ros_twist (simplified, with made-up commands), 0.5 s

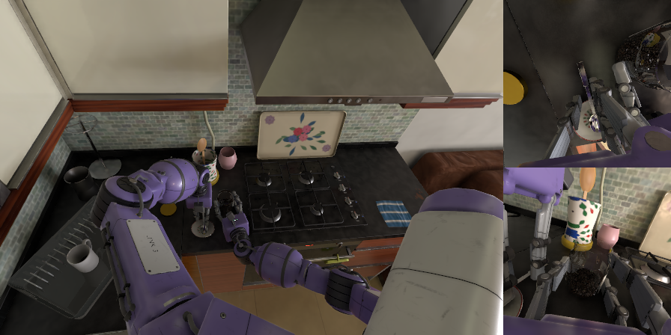R 643 205 40, 93 32 -20, 33 -95 1, 68. L 586 298 28, -6 -1 -100, 9 -100 0, 23. Camera 67 178 931, 66 -7 -75, -2 -100 8

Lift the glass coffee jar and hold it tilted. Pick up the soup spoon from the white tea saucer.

right_twist: {linear: {x: 0.000, y: 0.000, z: 0.000}, angular: {x: 0.00, y: 0.00, z: 0.00}}
right_gripper: {position: 0.059}
left_twist: {linear: {x: 0.000, y: -0.001, z: 0.000}, angular: {x: 0.01, y: 0.00, z: 0.01}}
left_gripper: {position: 0.008}
